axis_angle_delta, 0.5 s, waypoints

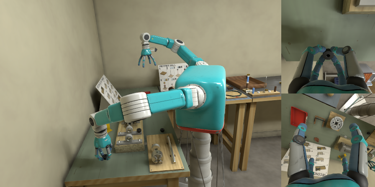R 466 -280 372, 0 0 -100, 0 100 0, 126, tips 0 -73 123, 72 0 123, 0 72 123, -72 0 123. L 415 474 49, 0 0 -100, -34 -94 0, 21, tips 0 17 122, 17 0 123, 0 -18 123, -18 0 123. Base. Camera -94 1052 634, 41 -85 -33, -91 -41 -8

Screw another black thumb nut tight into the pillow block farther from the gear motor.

right position: 0.1 0.0 0.0; rotation: 0.07 -0.82 -0.57 0.1; middle: 0.0 0.0 0.0; ring: 0.0 0.0 0.0
left position: -0.9 -10.3 5.5; rotation: 0.20 0.38 -0.90 0.8; gripper: 0.7; thumb: 0.0 -1.5 -0.8; index: -2.1 0.0 -1.3; middle: 0.0 2.2 -1.3; ring: 2.3 0.0 -1.3
base: 0.0 0.0 0.0
